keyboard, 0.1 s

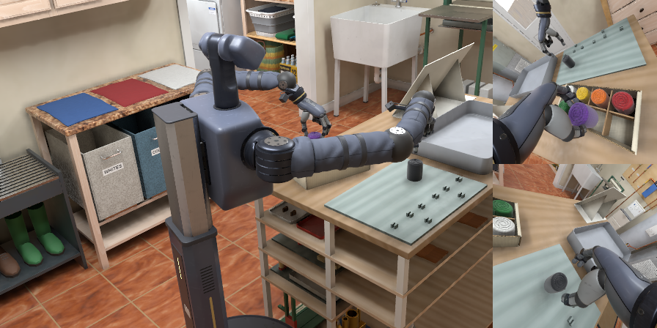R 520 823 1673, 0 100 0, 32 0 95, 67, tips 15 6 124, 24 88 125, 6 88 125, -10 40 66, -21 39 60. L 184 815 1806, 0 100 0, -94 0 35, 46, tips 15 -15 124, 24 -77 125, 6 -76 125, -10 -42 56, -22 -42 51. Base. Camera 973, -4 45 89, 100 9 0

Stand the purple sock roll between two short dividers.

R> f7 L> d1 f4 x15
